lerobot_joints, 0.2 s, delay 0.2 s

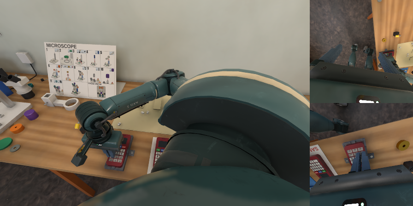R joints 56 48 -72 129 -113 97 -40, 328 -163 830, 0 0 -100, 90 43 0, 5. L joints 121 24 -98 83 -63 98 -122, 471 96 1120, 0 0 -100, 0 -100 0, 110. Torso joints 353. Base. Head -57 43. Camera 74 -69 1286, 40 -61 -68, -84 -55 0
{"right_j1.pos": 56.1, "right_j2.pos": 48.4, "right_j3.pos": -72.4, "right_j4.pos": 128.9, "right_j5.pos": -112.6, "right_j6.pos": 96.7, "right_j7.pos": -40.1, "right_grip.pos": 4, "left_j1.pos": 121.1, "left_j2.pos": 24.2, "left_j3.pos": -98.4, "left_j4.pos": 82.6, "left_j5.pos": -62.6, "left_j6.pos": 98.3, "left_j7.pos": -121.7, "left_grip.pos": 100, "t1.pos": 352.5, "forward.pos": 0.0, "left.pos": 0.0, "turn_left.pos": 0.0, "pan.pos": -56.9, "tilt.pos": 43.0}

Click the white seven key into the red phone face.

{"right_j1.pos": 55.1, "right_j2.pos": 48.4, "right_j3.pos": -73.2, "right_j4.pos": 128.2, "right_j5.pos": -114.0, "right_j6.pos": 95.7, "right_j7.pos": -40.6, "right_grip.pos": 7, "left_j1.pos": 121.1, "left_j2.pos": 24.2, "left_j3.pos": -98.4, "left_j4.pos": 82.5, "left_j5.pos": -62.6, "left_j6.pos": 98.3, "left_j7.pos": -121.7, "left_grip.pos": 100, "t1.pos": 352.5, "forward.pos": -0.1, "left.pos": 0.2, "turn_left.pos": 0.0, "pan.pos": -56.8, "tilt.pos": 43.0}
